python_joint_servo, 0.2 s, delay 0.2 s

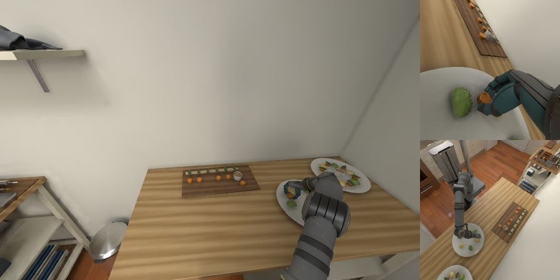R joints 42 57 -7 60 49 62 -99, 512 -318 27, 0 0 -100, 87 50 0, 26, tips 12 18 105, 18 57 105, 3 57 105. Torso joints 534. Base. Camera 29 149 689, 85 -8 -52, -9 -100 0
arm.servo_j([0.739, 1.002, -0.123, 1.052, 0.852, 1.082, -1.734])
arm.gripper.move(0.026)
arm.move_thumb(0.012, 0.018, 0.105)
arm.move_index(0.018, 0.057, 0.105)
arm.move_middle(0.003, 0.057, 0.105)
torso.move(0.534)
base.move(0.000, 0.000, 0.000)

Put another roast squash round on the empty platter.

arm.servo_j([0.610, 0.790, -0.105, 1.301, 0.851, 0.957, -1.648])
arm.gripper.move(0.051)
arm.move_thumb(0.012, 0.006, 0.105)
arm.move_index(0.018, 0.071, 0.105)
arm.move_middle(0.003, 0.071, 0.105)
